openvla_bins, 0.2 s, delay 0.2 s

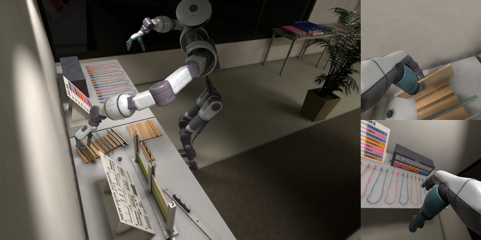R -412 -668 2046, -8 77 63, -100 -3 -9, 119, tips 21 -14 152, 30 130 154, 6 130 155. L -611 162 1414, -8 77 63, 71 -40 58, 12, tips 21 -42 153, 29 -74 155, 5 -75 154. Base. Camera 1150, 8 -77 -63

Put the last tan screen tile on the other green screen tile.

128 128 128 128 128 128 255 128 128 128 128 128 128 128 128 128 128 128 128 128 128 128 0 128 128 128 128 129 128 128 129 128 128 128 128
